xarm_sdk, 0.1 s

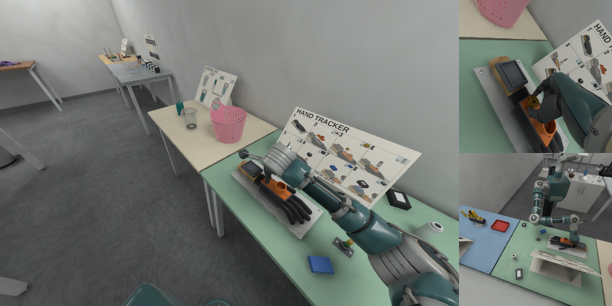R 547 112 868, 0 -1 -100, 99 17 0, 16, tips 14 25 124, 15 68 125, 7 44 65, -10 42 58, -22 41 52. Base. Camera 126 42 1347, 65 38 -66, 51 -86 0
arm.set_servo_cartesian([547.3, 112.0, 868.2, 179.8, 0.4, 99.6])
arm.set_gripper_position(140)
arm.move_thumb(13.9, 25.3, 124.3)
arm.move_index(15.3, 68.3, 125.4)
arm.move_middle(6.7, 43.8, 65.0)
arm.move_ring(-10.0, 41.7, 57.9)
arm.move_little(-22.0, 40.7, 52.3)
base.move(0.0, 0.0, 0.0)

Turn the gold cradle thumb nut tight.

arm.set_servo_cartesian([550.2, 96.2, 870.4, 180.0, -0.2, 99.6])
arm.set_gripper_position(150)
arm.move_thumb(14.9, 24.3, 124.3)
arm.move_index(15.4, 68.8, 125.4)
arm.move_middle(6.7, 43.3, 72.4)
arm.move_ring(-10.0, 40.4, 63.6)
arm.move_little(-21.0, 39.5, 56.6)
base.move(-0.2, -0.2, 0.0)
